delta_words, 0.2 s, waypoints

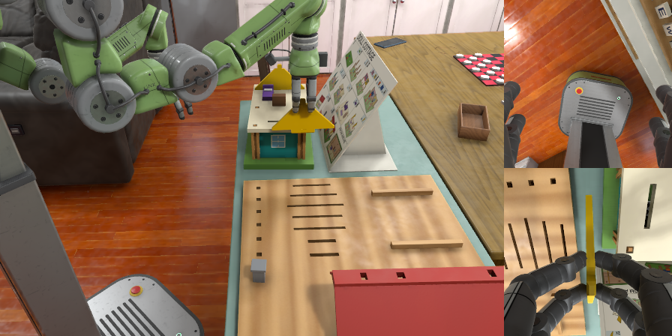R 107 464 929, 0 100 -1, 5 1 100, 2, tips 19 -6 146, 18 12 146, -18 12 146, -18 -7 146. L -280 552 1134, 0 100 0, 82 0 -58, 126, tips 18 74 147, 18 -74 147, -18 -74 147, -18 74 147. Base. Camera 679, -2 57 82, 100 4 0

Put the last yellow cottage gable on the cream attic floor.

R left 48 down 1 away 84 ccw 2 close 2t500515492i500477489m500477488r500522488 L right 0 tipaway 0 B500500500
